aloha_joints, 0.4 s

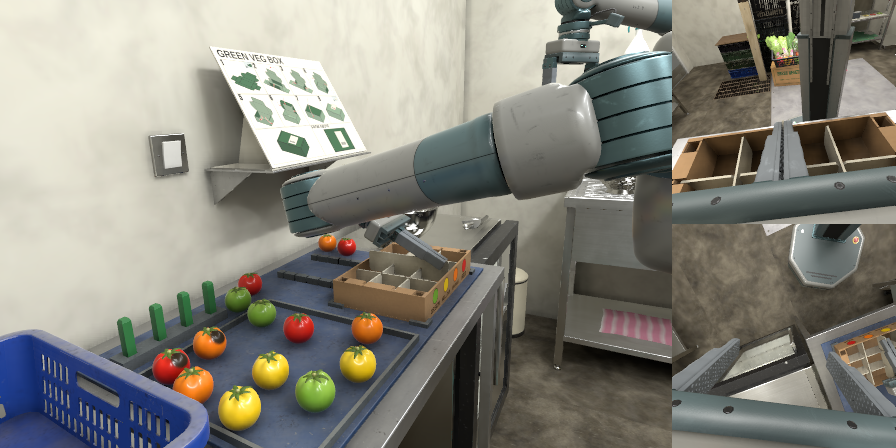R joints 124 49 -93 112 -61 102 -114, 490 -256 380, 0 0 -100, 0 100 0, 128. L joints 72 31 -85 74 -45 99 -106, 509 111 83, -75 -45 -48, -52 86 0, 2. Torso joints 774. Base. Camera -190 709 405, 87 -43 -24, -46 -89 -5
[1.249, 0.540, -1.489, 1.284, -0.785, 1.730, -1.849, 0.01, 2.155, 0.855, -1.622, 1.963, -1.063, 1.778, -1.989, 1.00, 0.774, 0.000, 0.000, 0.000]

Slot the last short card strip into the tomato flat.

[1.214, 0.526, -1.495, 1.252, -0.817, 1.721, -1.888, 0.00, 2.155, 0.855, -1.622, 1.962, -1.063, 1.779, -1.990, 1.00, 0.773, 0.000, 0.000, 0.000]
